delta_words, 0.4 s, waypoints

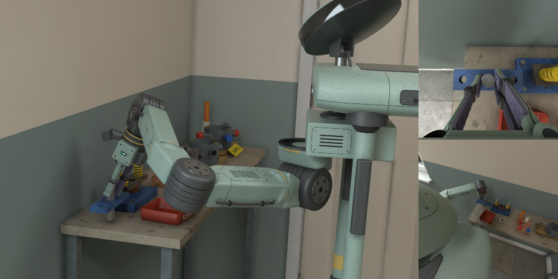R -240 510 1796, -39 91 11, 26 -1 97, 24. Base. Camera 600, 1 20 98, 100 -4 0

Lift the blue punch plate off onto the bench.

R right 1 down 4 tipaway 0 close 24 B500500500
